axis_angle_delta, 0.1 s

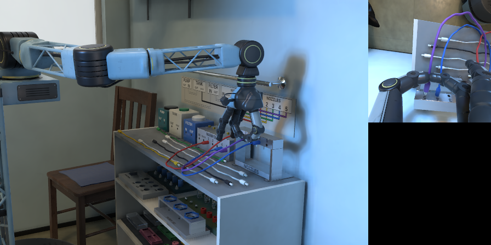R 604 -667 147, 1 1 -100, -2 100 1, 0, tips 0 -11 158, 30 94 177, 0 6 160, -30 95 177. Camera -273 -1701 491, 52 83 -21, 85 -53 0

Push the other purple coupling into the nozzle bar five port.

position: 1.5 -0.5 -2.3; rotation: -0.84 0.54 0.00 1.0; thumb: 0.0 1.8 -1.3; index: 0.0 0.0 0.0; middle: 0.0 -2.8 -2.2; ring: 0.0 0.0 0.0
